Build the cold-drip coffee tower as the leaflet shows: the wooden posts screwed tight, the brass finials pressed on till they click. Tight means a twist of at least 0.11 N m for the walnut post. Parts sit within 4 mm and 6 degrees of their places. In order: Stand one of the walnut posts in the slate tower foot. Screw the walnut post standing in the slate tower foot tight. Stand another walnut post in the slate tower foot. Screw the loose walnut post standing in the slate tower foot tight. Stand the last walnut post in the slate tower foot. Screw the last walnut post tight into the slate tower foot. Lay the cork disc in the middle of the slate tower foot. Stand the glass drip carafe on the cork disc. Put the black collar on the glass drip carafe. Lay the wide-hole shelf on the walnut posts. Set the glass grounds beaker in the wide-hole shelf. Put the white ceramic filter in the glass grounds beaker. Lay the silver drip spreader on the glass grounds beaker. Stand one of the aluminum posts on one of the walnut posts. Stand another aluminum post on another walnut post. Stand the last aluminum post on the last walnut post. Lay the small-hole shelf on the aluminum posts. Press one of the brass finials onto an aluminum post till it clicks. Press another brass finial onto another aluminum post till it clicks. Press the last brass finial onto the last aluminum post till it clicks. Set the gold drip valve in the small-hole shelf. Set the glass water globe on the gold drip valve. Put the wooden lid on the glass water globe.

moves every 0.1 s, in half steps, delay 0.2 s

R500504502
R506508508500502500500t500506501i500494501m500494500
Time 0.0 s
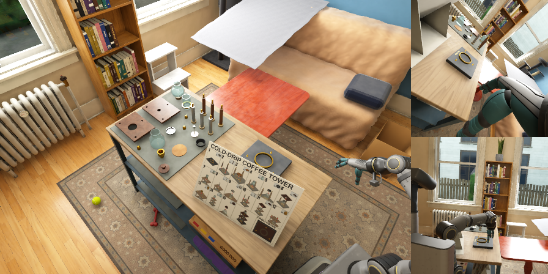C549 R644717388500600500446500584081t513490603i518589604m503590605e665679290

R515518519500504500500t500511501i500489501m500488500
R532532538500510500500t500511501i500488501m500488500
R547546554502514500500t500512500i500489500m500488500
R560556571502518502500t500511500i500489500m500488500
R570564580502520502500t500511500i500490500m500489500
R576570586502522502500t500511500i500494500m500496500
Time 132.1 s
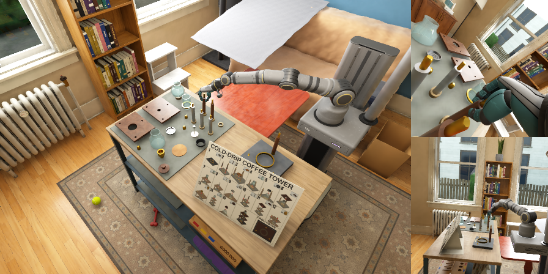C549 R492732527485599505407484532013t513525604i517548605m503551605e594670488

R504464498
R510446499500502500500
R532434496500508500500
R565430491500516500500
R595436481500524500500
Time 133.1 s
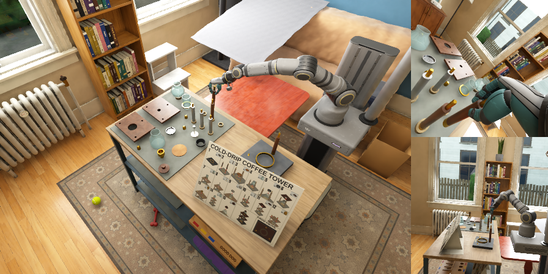C549 R511714522485599508413483546012t512524604i518547605m504551605e608643471

R571492371t502513496i499493497
R565494367e576498382
R563496367500504498500e582510384
R563496367e586520386
R563494365500504500500e594528395
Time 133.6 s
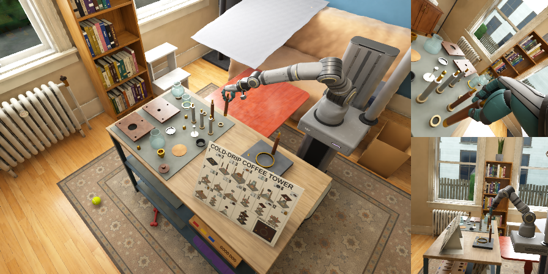C549 R527712498486599509416484551012t513524604i518547605m504551605e623638449

R563494365500504500500
R561496365500504500500
R561498365500506498500
R561506367500510500500
R561518367500518500500
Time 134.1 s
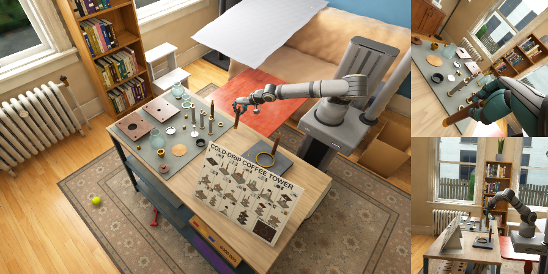C549 R539710472486599509417484553012t513525604i518547605m504551605e641645431

R558536379500524500500
R551554394500528500500
R538562424500524498500
R522560453
R509546478500508498500
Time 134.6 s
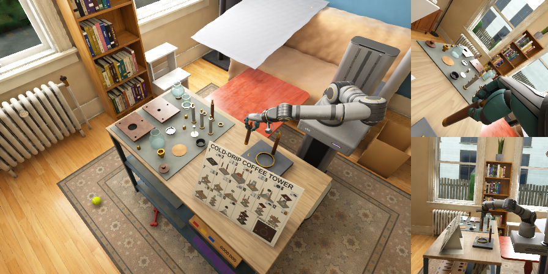C549 R551716448487599510425484564012t513525604i518547605m504551605e656662419

R502530492
hold
hold
hold
hold
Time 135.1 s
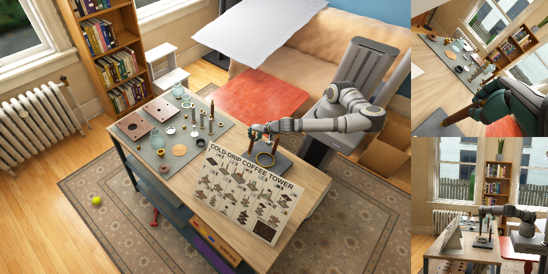C549 R553723443489599511428484568012t513525604i518547605m504551605e656667417

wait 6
R498502502
hold
hold
R496504502
R492504502498500496500
R492506502t503513496
R492504500496500494500
R494504502
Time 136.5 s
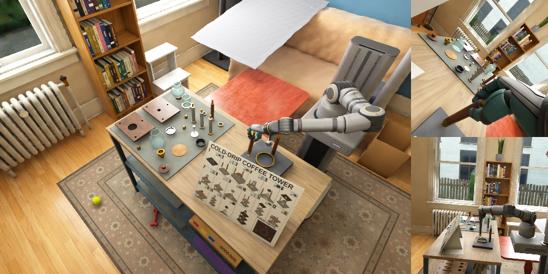C549 R552723444490599511428486568012t513525604i518548605m504551605e655666417

hold
hold
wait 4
Rt500512496
hold
hold
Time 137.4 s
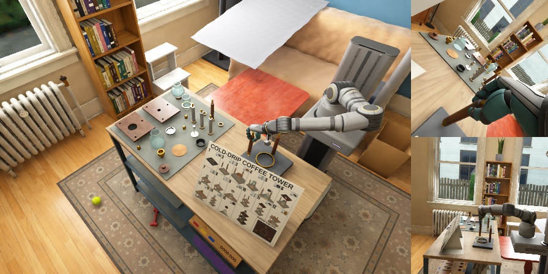C549 R552723444492599509428488568012t514525604i518548605m504551605e653665418

R502502498
R504502498
hold
hold
hold
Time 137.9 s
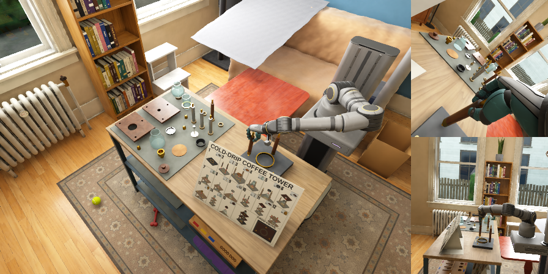C549 R552723443492599509428488568012t514525604i518548605m504551605e654665418

R500502500
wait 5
R498504502
R498506502
R496508502
R498510502
R498510502
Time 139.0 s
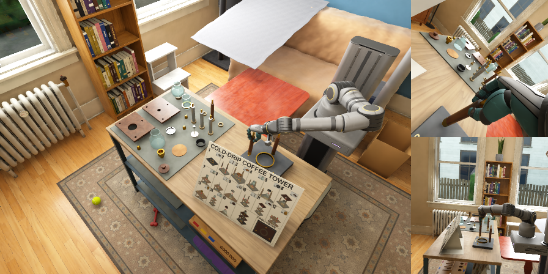C549 R552724443492599509428488568012t514525604i518548605m504551605e654665418

R500512502
R498514500
R498516500
R498516500e498508498
R500516502e500508498
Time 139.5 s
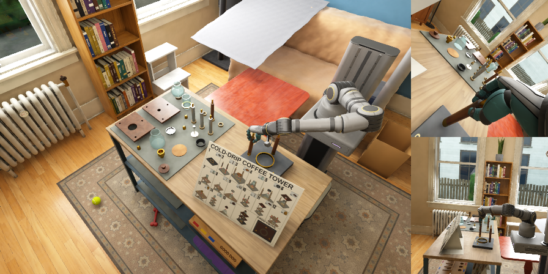C549 R552726443492599509428488568012t514525604i518548605m504551605e653666417

R500514502e502508498
hold
R500500500t499511497
hold
hold
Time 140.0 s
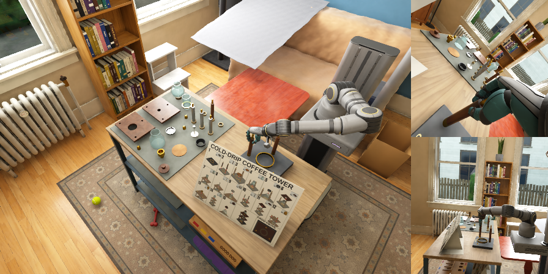C549 R552727443492599509428487568012t514526603i519548605m504552605e653668417

hold
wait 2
R498502502500538500500
R498502504500578500500
R496502504500612500500
R498502506500618500500
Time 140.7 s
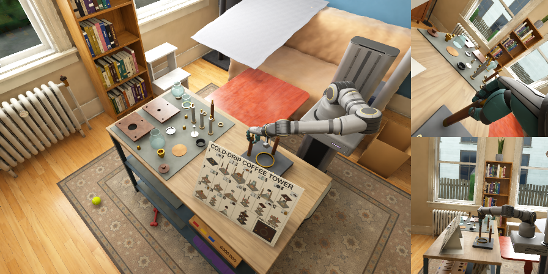C549 R552727443493599510438488578012t513526604i518548605m504552605e651671416

R500502506502588500500
Rt501511497m500493498
hold
R502502502500506500500
hold
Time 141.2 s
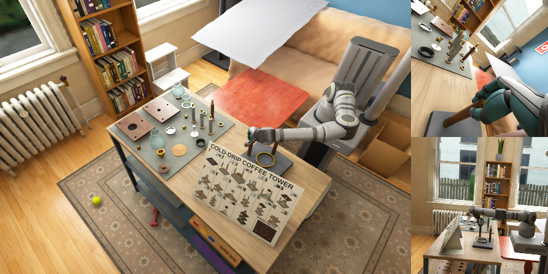C549 R552727444499599513488487598011t513526604i518547605m504552605e636679419

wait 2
Rt500506499i499497499m500497499
Rt500501500i500501500m500499500
Rt500499500m500501500
Rt500499500i500502500m500502500
Rt500498500i500502500m500503500
Rt500498500i500503500m500503500
Rt500491500i500513500m500508500
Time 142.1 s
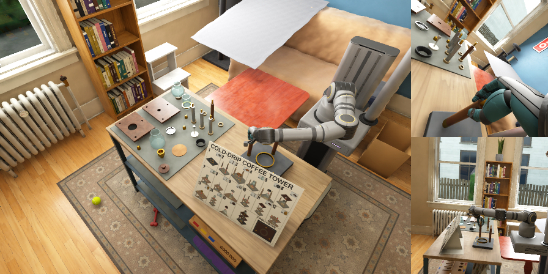C549 R552727444499599513489487599016t513523604i518549605m504554606e636679419

Rt500491500i500515500m500508500
Rt500494500i499510500
Rt500499500
hold
Rm500500499
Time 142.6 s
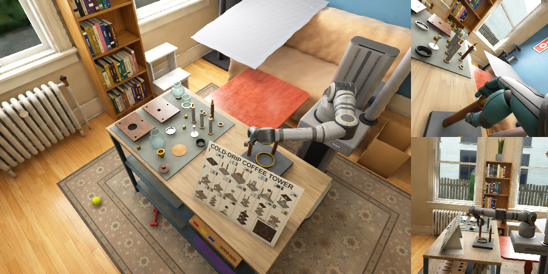C549 R552727444499599513489487599034t513516604i518563605m504563605e636679419

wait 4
Re496466506
R500502502e491436514
Re483412523
Re478404533
Re474408541
Re469412549
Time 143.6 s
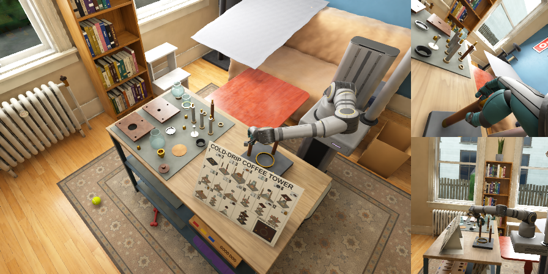C549 R552727445500599513489487599034t513516604i518563605m504563605e634668421

Re465424552
Re463432556
Re461440560
Re459446562
Re459454564
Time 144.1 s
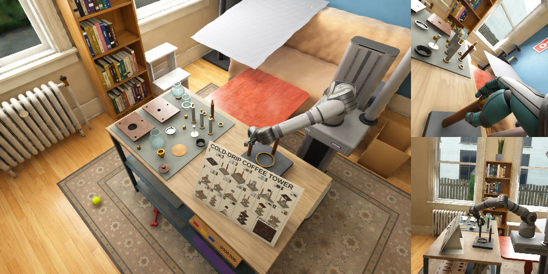C549 R552727444500599513489487599034t513516604i518563605m504563605e627653431

Re459462566
Re465474554
hold
hold
hold
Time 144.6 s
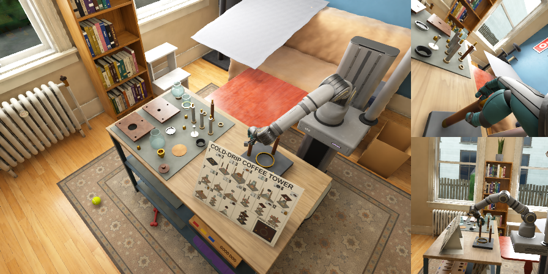C549 R552727444499599513489487599034t513516604i518563605m504563605e620647442

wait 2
Rt500502500i500499500
R500502500t500506499i500496500m500498500
Rt500502500i500499500m499500500
Rt500506499i500496499m500498500
Rt500498500i500501500m500499500
Ri500501500
R500502500498476500500
R500502498498434498500
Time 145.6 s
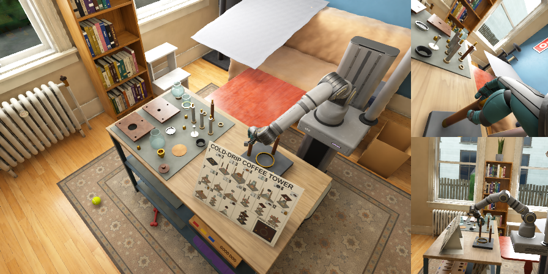C549 R552727444499599513489487599028t513520604i517560605m503561605e620647443

R502502498496394498500
R502502498496368498500
R504502496496358498500
R506502496496354498500
R508504496498370496500
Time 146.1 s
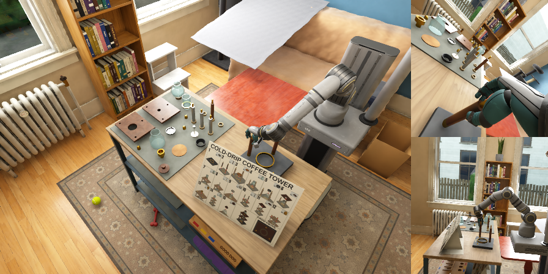C549 R551727444494599509439489579031t513518604i517561605m504561605e629634449

R510504499498396496500
R508506498498424496500e516476537
R504504500498440498500e509484526
R502504500498446498500
R502506504500448496500
